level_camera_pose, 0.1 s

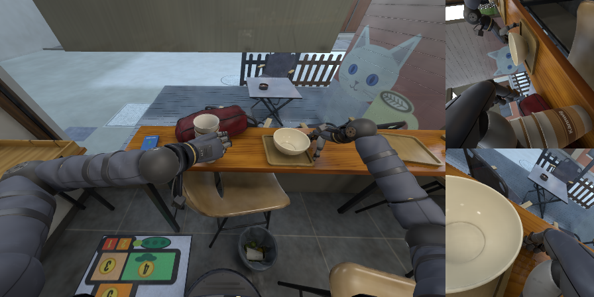R 394 477 475, -14 99 1, 7 0 100, 96, tips 15 -10 122, 21 106 124, 4 106 126, -12 107 122, -28 105 102. L -46 347 354, -14 54 83, -99 0 -16, 96, tips 15 12 123, 21 -104 125, 4 -106 125, -13 -107 122, -28 -104 102. Base. Head 0 45. Camera 1494, 0 71 71, 100 0 0
R599619369486599501507500600096t500500500i500500500m500500500r500500500l500500500 L489587339486554583401500484096t500500500i500500500m500500500r500500500l500500500 B500500500 E500500

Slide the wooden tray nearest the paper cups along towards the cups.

R597619369486599501507500600096t503503501i500499500 L488587339i500499500
